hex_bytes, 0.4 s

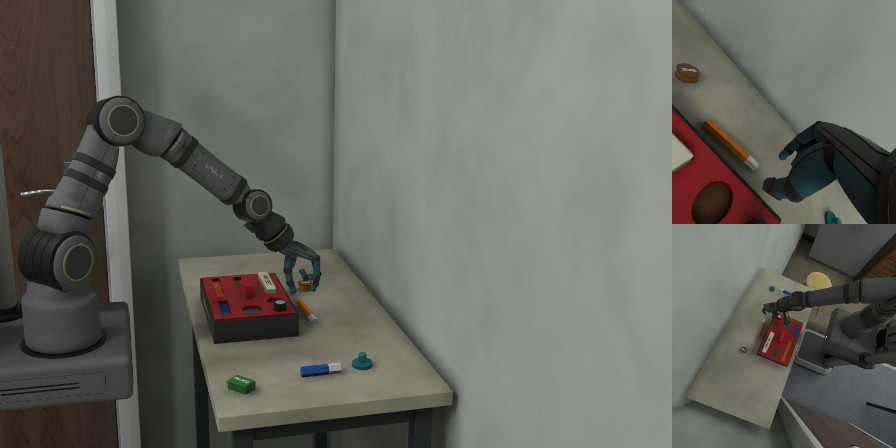R -60 618 1670, 1 100 0, 96 -1 28, 17, tips 13 19 104, 13 60 105, 5 36 62. Base. Camera 703, 0 28 96, 100 -1 0

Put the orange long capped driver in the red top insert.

8C88E498181480F79ECA38008008008008008008008008007FF804800
